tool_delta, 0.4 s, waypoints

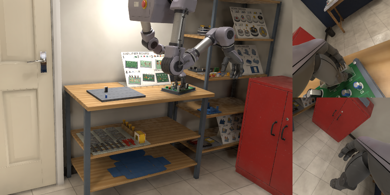R 453 281 1518, -15 98 -15, 85 21 49, 60, tips 15 9 125, 24 84 126, 5 84 125, -14 85 122, -36 84 110. L 280 503 2148, 2 100 -1, -74 3 67, 16, tips 14 -32 124, 22 -63 125, 5 -63 125, -12 -43 56, -28 -40 51. Base. Camera 564, 2 27 96, 100 -6 0

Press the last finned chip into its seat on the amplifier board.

R501500500500500500501t500500500i500500500m500499500r500501500l500500500 L501501501500500500507t500503500i500496500m500497500r500500500l500500500 B500500500
